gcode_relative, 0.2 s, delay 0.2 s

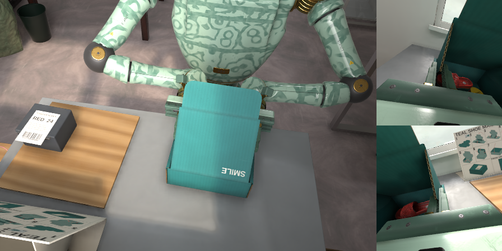R 520 -103 907, 100 -5 -7, -5 -100 -1, 2. L 526 99 905, 100 -4 -7, -4 -100 2, 14. Base. Camera 1025 -32 1557, -64 -6 -77, -14 99 4

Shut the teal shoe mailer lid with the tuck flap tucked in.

T1 G91 G1 X0.0 Y0.0 Z0.0 A0.0 B0.0 C0.0 S0.4
T2 G91 G1 X-32.6 Y2.2 Z2.6
